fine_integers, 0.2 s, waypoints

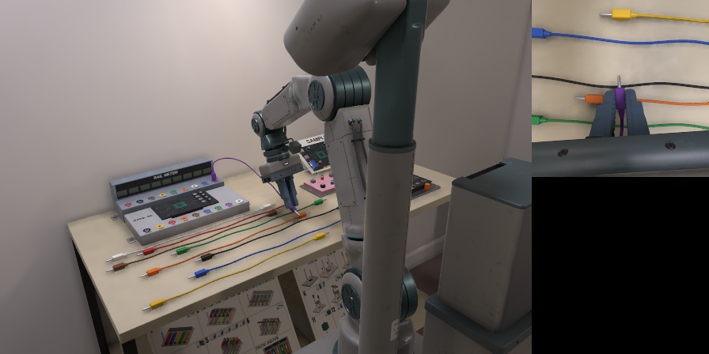R 451 -84 57, -37 -4 -93, -13 99 1, 11. Base. Camera -393 517 570, 78 -49 -39, -55 -84 -5
45054,-8433,5712,1793,-27552,235,1087,0,0,0

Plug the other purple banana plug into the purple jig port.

47181,-6587,6563,1645,-29241,118,0,3,0,1
